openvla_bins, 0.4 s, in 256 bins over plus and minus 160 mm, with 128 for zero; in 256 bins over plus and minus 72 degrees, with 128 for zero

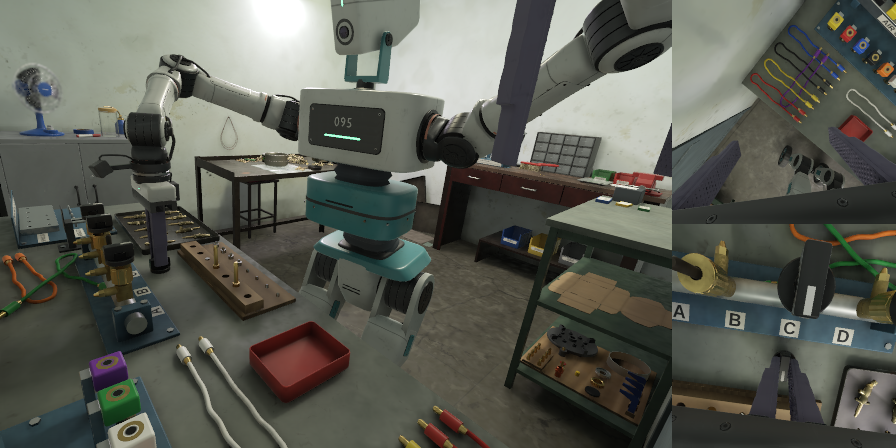R -369 71 719, -8 94 32, -66 -29 69, 13. L 205 -55 275, -8 95 32, -100 -7 -2, 128. Base. Camera 1195, 8 -94 -32

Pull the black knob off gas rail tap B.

128 130 129 128 128 128 80 128 128 128 128 128 128 255 128 128 128
